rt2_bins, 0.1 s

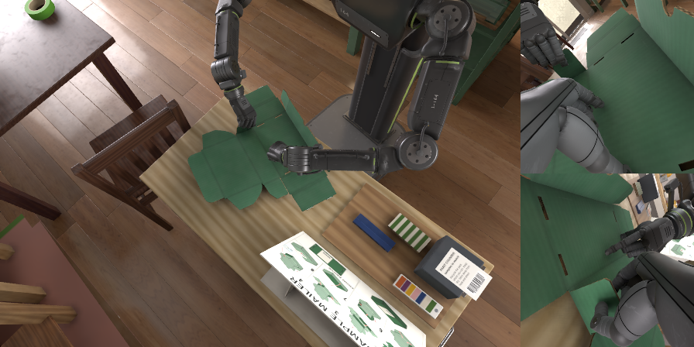R 511 -108 43, 37 5 -93, -14 99 0, 0, tips 17 28 91, 16 41 92, 5 38 53, -8 36 47, -18 35 43. L 489 54 11, 1 -2 -100, 3 100 -2, 62, tips 13 13 102, 11 -87 104, 5 -37 62, -8 -33 56, -18 -33 50. Base. Camera 779 454 1071, -17 -36 -92, -75 65 -11

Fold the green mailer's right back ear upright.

0 130 128 129 128 128 132 255 128 128 128 128 128 128 128 128 128 128 128 128 128 128 128 128 128 128 128 128 128 114 128 128 129 128 128 128 128 128 128 128 128 128 128 128 128 128 128 128
